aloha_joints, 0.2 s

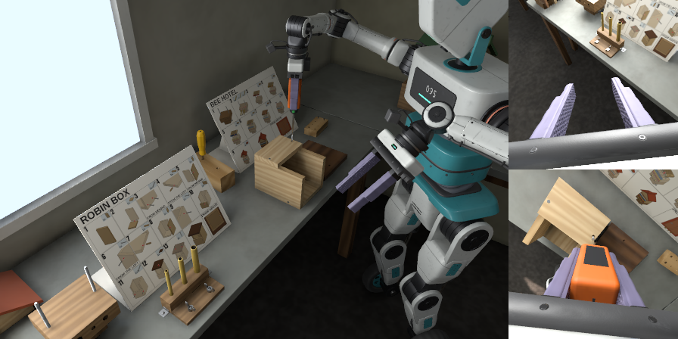R joints 110 48 -92 93 -75 102 68, 473 -262 314, 0 0 -100, -36 -93 0, 42. L joints 128 68 -109 127 -108 72 62, 517 280 355, 70 0 -71, 0 -100 0, 59. Torso joints 402. Base. Camera 890 928 985, -18 -77 -61, -97 23 -1
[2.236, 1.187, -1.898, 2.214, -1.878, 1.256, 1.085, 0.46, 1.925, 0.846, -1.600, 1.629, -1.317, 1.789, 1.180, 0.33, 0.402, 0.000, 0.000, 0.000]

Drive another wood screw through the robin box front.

[2.237, 1.188, -1.898, 2.215, -1.878, 1.256, 1.085, 0.46, 1.915, 0.850, -1.602, 1.635, -1.323, 1.780, 1.181, 0.25, 0.402, 0.000, 0.000, 0.000]
